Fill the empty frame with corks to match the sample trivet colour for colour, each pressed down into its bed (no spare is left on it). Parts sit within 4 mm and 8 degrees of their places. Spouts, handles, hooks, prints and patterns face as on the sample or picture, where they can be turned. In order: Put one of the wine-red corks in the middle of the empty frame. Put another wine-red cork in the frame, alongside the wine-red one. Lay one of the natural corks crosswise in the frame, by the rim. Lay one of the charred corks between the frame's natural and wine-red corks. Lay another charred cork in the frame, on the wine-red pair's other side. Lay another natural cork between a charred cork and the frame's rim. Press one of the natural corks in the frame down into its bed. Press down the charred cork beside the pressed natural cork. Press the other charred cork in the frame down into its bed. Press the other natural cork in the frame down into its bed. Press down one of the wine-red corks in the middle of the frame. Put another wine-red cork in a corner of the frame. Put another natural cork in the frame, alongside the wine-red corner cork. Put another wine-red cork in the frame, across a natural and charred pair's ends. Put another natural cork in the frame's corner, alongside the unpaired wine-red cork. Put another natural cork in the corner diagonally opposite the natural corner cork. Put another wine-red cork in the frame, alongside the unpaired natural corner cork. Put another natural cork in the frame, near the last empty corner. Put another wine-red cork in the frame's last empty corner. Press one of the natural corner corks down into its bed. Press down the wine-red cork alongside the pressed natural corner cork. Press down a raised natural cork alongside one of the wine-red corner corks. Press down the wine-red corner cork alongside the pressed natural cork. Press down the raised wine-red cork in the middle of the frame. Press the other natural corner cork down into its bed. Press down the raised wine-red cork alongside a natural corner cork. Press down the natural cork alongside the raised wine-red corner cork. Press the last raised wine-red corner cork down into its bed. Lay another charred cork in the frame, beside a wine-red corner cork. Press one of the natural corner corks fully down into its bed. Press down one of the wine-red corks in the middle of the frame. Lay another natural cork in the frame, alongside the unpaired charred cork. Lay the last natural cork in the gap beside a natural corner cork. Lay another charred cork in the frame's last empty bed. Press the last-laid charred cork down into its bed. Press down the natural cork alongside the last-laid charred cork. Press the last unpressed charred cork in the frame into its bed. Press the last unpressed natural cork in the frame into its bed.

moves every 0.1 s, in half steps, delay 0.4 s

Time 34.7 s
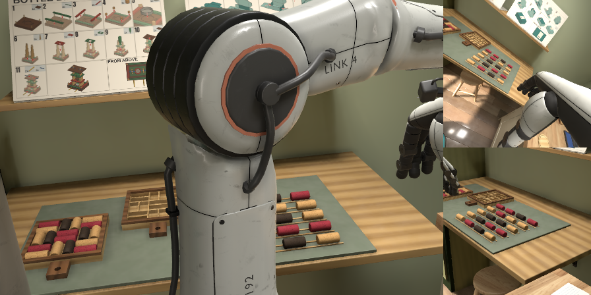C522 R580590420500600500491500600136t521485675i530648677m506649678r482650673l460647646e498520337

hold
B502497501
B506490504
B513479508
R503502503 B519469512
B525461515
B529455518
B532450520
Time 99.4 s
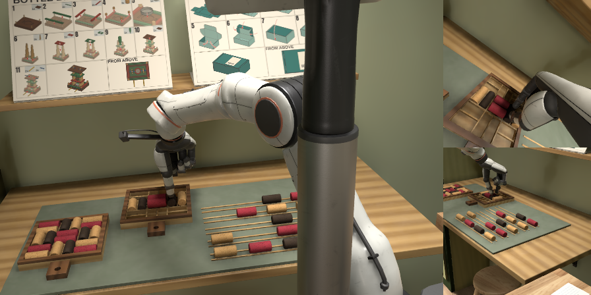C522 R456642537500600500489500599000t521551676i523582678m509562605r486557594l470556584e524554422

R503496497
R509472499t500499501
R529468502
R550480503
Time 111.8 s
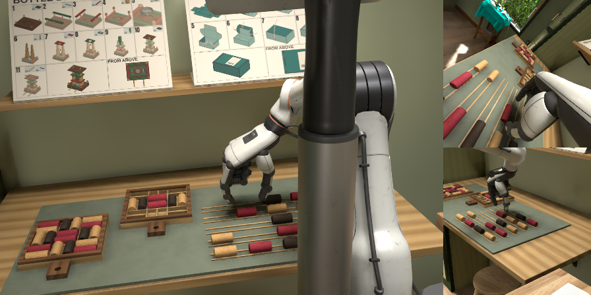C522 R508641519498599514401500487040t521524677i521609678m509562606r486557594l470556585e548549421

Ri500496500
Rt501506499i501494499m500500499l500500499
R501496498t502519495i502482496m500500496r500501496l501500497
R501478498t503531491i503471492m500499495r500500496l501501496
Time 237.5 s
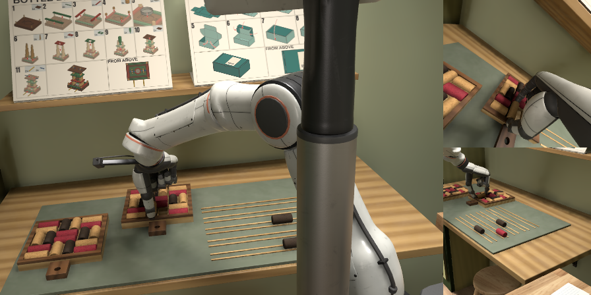C522 R444645521499599510489490599032t521530676i521604679m509563592r486560582l469558574e523550413

R541478493494476498500i500499500m500500507r500500503l500500502
R561490490498466499500m500500505r500500503l500500502
R570494489500462500500l501500502
R572496490500464500500r500500503l501500502
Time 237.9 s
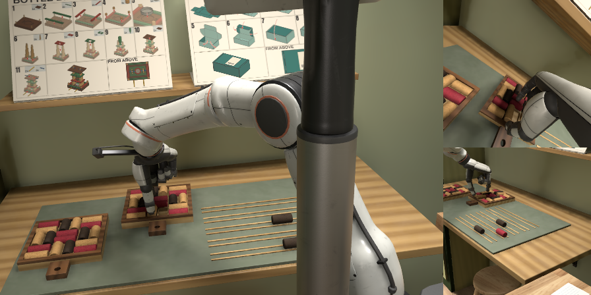C522 R446639522500600505486495599041t521524676i521611678m509562600r486558587l469557579e524550413

R565496490498468499500r500500503l501500502
R564498489498468499500l500500502
R561498490498470499500r500499502l500500502
R563498491498470499500l501499502
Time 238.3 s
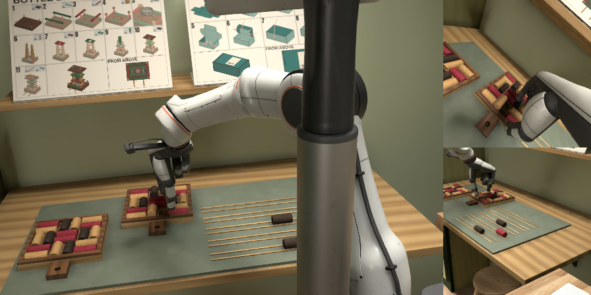C522 R457638520500600505464495593040t521524676i521609678m509562605r486558590l469557581e532546409

R563498491498468499500r500499501l501499501
R563498491498466499500
R566500488496466499500
R571500487496464499500
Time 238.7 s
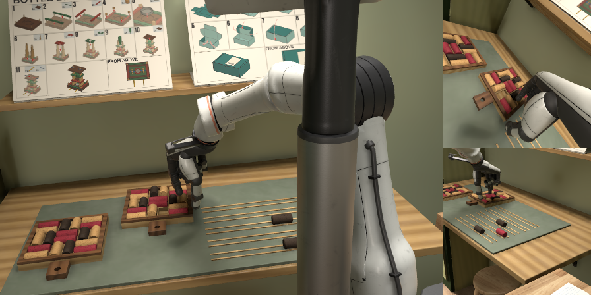C522 R470638518499600504443496582040t521524676i521609678m509562605r486558593l469556584e540544404

R572498488498462499500
R574498489498462499500
R574500489496462499500
R572500488496462499500
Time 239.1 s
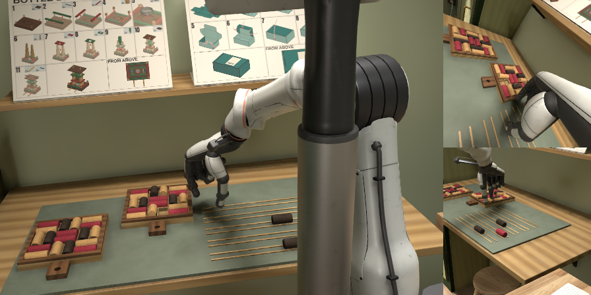C522 R486638516499600503422497562040t521524676i521609678m509562605r486557594l470555584e545543402

R572502488495462496500
R574502489495462496500
R575504487495460496500
R573506486495460496500
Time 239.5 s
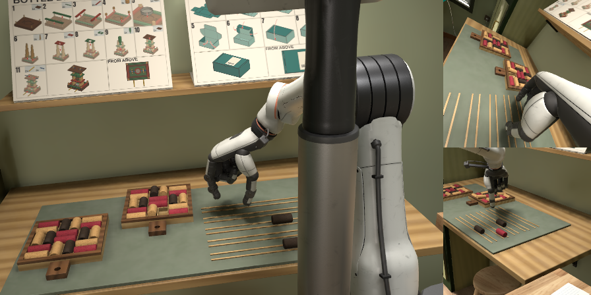C522 R500637514498600503409497541040t521524676i521609678m509562605r486557594l470555584e547544404

R568510488495464496500
R563512491495468496500
R553512489497472497500
R539510491497480497500
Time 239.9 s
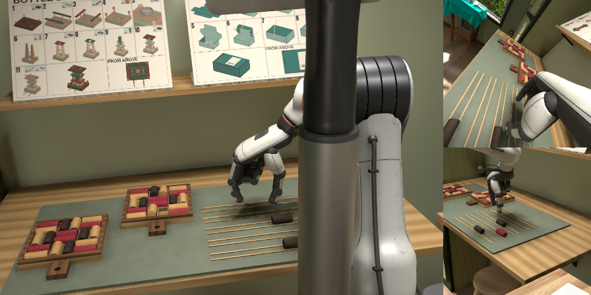C522 R516638511498600502401498512040t521524676i521609678m509562605r486557594l470555584e550545411

R525506494497488497500
hold
R503500499497498497500
hold
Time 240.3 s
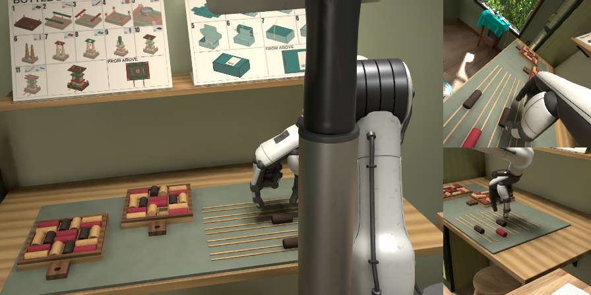C522 R529640509499600502401499488040t521524676i521609678m509562605r486557594l470555584e553548418

hold
hold
hold
R499500496
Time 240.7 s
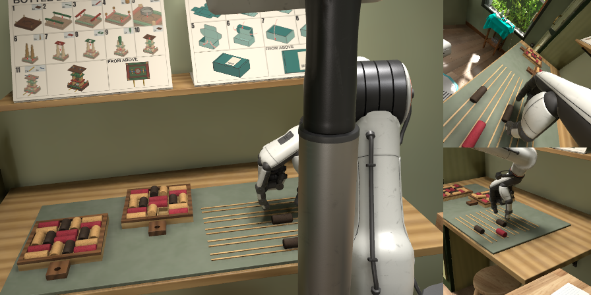C522 R530641509500600500401500485040t521524676i521609678m509562605r486557594l470555584e553548420

hold
R499500497
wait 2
R501502498t500501500
R499520497500502500500t500506500i500495500
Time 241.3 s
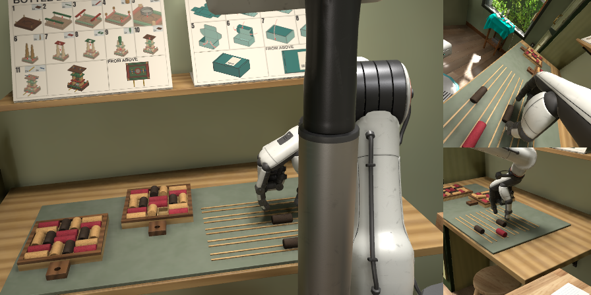C522 R530641509500600500401500485040t521524676i521609678m509562605r486557594l470555584e553548420

R499540497
R501538498t500505500
R501524496t500504500i500496500
R501508498t500504500i500496500
R501502498i500496500
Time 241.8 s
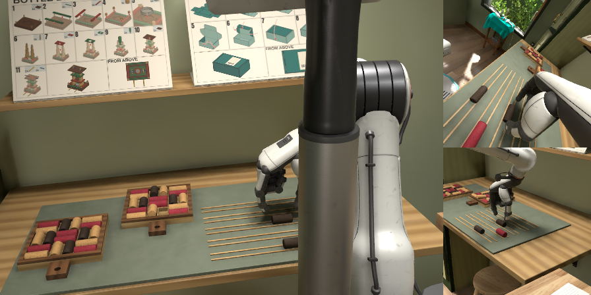C522 R529644509500600500401500486036t521527676i521607678m509562605r486557594l470555584e553549420

Rt501506499i501494499
R501496498t502520496i503480496m500500496r500501496l500501497
R501478498t503533491i504468491r500500496l501501496
R499460497500504500500t503531491m500500495r500500496
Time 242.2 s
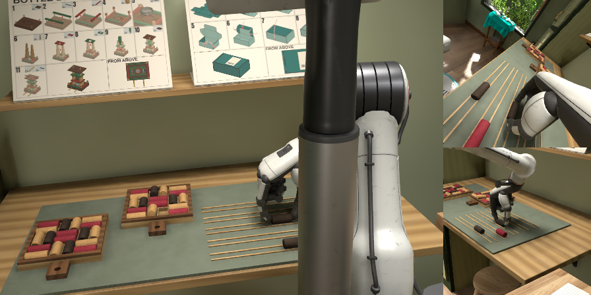C522 R530649509500600500401500486029t521532676i521603678m509562605r486557594l470555584e553549422

R492450499501514503500t502529492i503471492m500500495r500500496l501501496
R480454501501526503500t502525494i504474494r500500496
R462460505502534501500t501522495i503477495m500500496r500501496l501501497
R446468508502536501500t501519496i503481496m500500496r500501496l500501497
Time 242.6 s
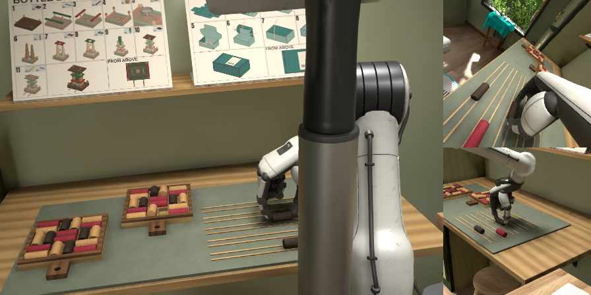C522 R530646509500600500401500487026t522534676i522600678m509562601r486557590l470556581e553549421

R437478509503536503500t501516497i502484497m500500496r500501496l500501497
R433488508503538503500t501513498i502487498m500500496r500501496l500501497
R431494509503538503500t501511498i501489498m500501496r499501497l500501497
R431498509505538504500t501509498i501490498r499501497
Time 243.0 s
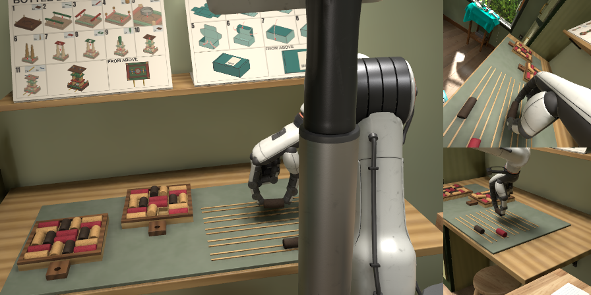C522 R523637510499600500400499507026t522534676i521601678m509562596r486558586l470558577e552546414

R433498510505538504500t500508498i500491498m500502498r499502498
R433498510505538504500t500507499i500492499m500501499
R431498509506538502500t501510498i501491498r500502499
R433500508506536502500t501513498i502488498
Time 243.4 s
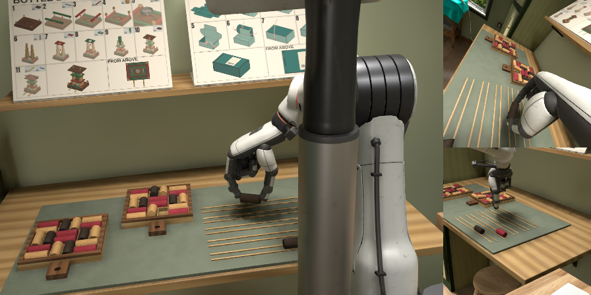C522 R509635512499600501406498535027t521533677i522601678m509563591r486559581l469559573e549544406

R435498510506536502500
R435498510505536504500
R440498508505534504500
R445500506504530501500
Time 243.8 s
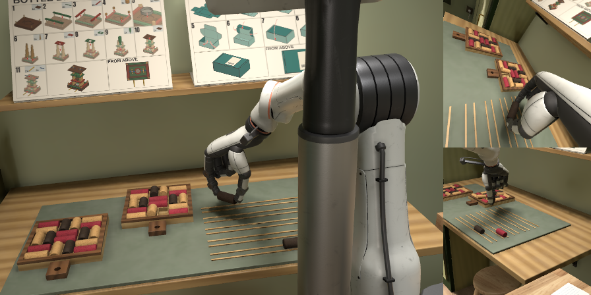C522 R492635515498600503422496563028t521533676i521601678m509564589r486561579l469559572e546543400

R447498506504528501500t501510498i501490498
R446498508504528501500
R448500509504528501500t501509498i501491498
R446500508504530501500t501510498i501490498
